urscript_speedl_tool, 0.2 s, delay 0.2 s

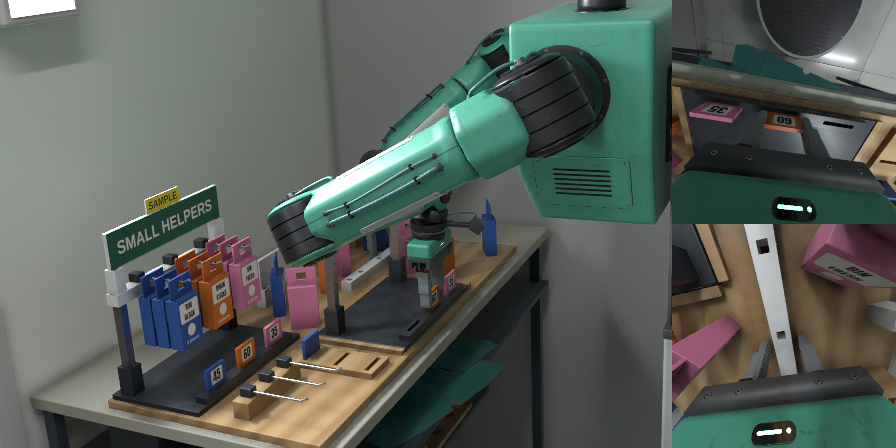R 55 694 1975, 0 100 0, -87 0 49, 42. L 133 663 1646, 0 100 0, -47 0 -88, 49. Base. Camera 724, -2 29 96, 100 8 0

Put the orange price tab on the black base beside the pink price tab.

speedl(in_tool([0.000, 0.000, 0.000, 0.00, 0.00, 0.00]), a=5) # right
rq_move(212) # right
speedl(in_tool([-0.002, -0.002, -0.001, 0.00, 0.00, 0.00]), a=5) # left
rq_move(101) # left
set_base([0.000, 0.000, 0.00])
